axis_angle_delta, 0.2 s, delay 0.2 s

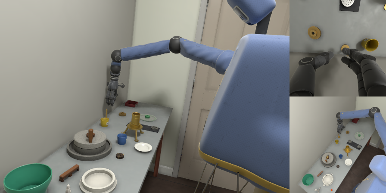R 947 -270 132, 4 1 -100, -28 96 0, 23, tips 0 -23 177, 15 23 178, -15 22 178. Base. Camera 26 869 579, 47 -84 -25, -85 -51 11

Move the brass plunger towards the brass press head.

position: 0.6 4.3 -0.8; rotation: 0.95 0.23 0.20 0.1; gripper: 0.8; thumb: 0.0 0.8 0.0; index: 0.0 -1.0 0.0; middle: 0.0 -0.7 0.0
base: 0.0 0.0 0.0
